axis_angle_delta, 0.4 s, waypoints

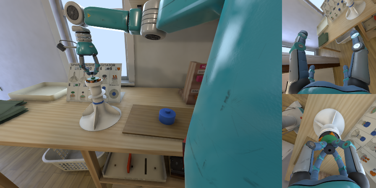R 574 -324 268, 1 0 -100, 26 -96 0, 22, tips 0 -16 122, 18 0 123, 0 19 123, -17 0 122. L 383 254 457, 70 -53 -48, -66 -74 -15, 126, tips 0 73 123, 73 0 123, 0 -73 123, -73 0 123. Base. Head -57 26. Camera 127 -77 369, 50 -75 -43, -83 -55 0

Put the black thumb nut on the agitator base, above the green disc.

right position: 0.0 -0.1 -0.9; gripper: 0.7; thumb: 0.0 1.3 -0.6; index: -1.9 0.0 -1.0; middle: 0.0 -1.9 -1.0; ring: 1.7 0.0 -0.9
left position: 0.0 0.0 0.0
base: 0.0 0.0 0.0
